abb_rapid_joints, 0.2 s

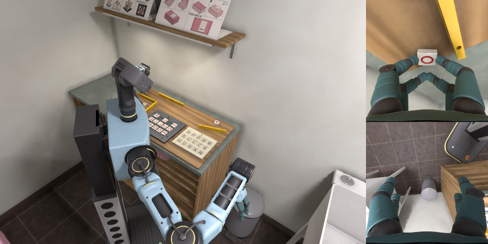R joints 102 82 -94 119 -85 96 97, 392 -342 163, 0 0 -100, -50 86 0, 112, tips 19 -66 131, 19 66 131, -19 66 131, -19 -66 131. L joints 107 98 -125 47 -92 64 139, 219 823 37, -3 29 -96, -100 -10 0, 27, tips 18 22 130, 19 -21 130, -19 -5 126, -19 5 126. Torso joints 711. Base. Camera 35 -714 967, 26 73 -64, 95 -29 5
T_ROB_R: MoveAbsJ [101.5,82.3,-93.8,119.4,-84.8,95.9,97.1], vmax, fine, tool0;
T_ROB_R: g_MoveTo 111.7;
T_ROB_R: Set_thumb [18.6,-66.0,131.1];
T_ROB_R: Set_index [18.6,65.9,131.1];
T_ROB_R: Set_middle [-18.6,66.0,131.1];
T_ROB_R: Set_ring [-18.6,-65.9,131.1];
T_ROB_L: MoveAbsJ [107.4,97.7,-124.9,46.8,-92.3,64.0,138.6], vmax, fine, tool0;
T_ROB_L: g_MoveTo 27.1;
T_ROB_L: Set_thumb [18.4,21.8,129.8];
T_ROB_L: Set_index [18.6,-21.5,130.3];
T_ROB_L: Set_middle [-18.6,-5.0,125.8];
T_ROB_L: Set_ring [-18.6,4.9,125.7];
Set_torso [711.3];
Set_base [0.0,0.0,0.0];

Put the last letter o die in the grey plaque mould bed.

T_ROB_R: MoveAbsJ [101.5,82.4,-93.8,119.5,-84.8,95.9,97.1], vmax, fine, tool0;
T_ROB_R: Set_thumb [18.6,-65.8,131.2];
T_ROB_R: Set_index [18.6,65.7,131.2];
T_ROB_R: Set_middle [-18.6,65.7,131.2];
T_ROB_R: Set_ring [-18.6,-65.7,131.2];
T_ROB_L: MoveAbsJ [107.7,104.1,-113.4,56.9,-102.4,70.5,137.7], vmax, fine, tool0;
T_ROB_L: g_MoveTo 12.4;
T_ROB_L: Set_thumb [18.4,-5.9,118.0];
T_ROB_L: Set_index [18.6,18.6,107.3];
T_ROB_L: Set_middle [-18.6,18.8,109.3];
T_ROB_L: Set_ring [-18.6,-18.8,109.3];
Set_base [-0.1,0.0,0.0];
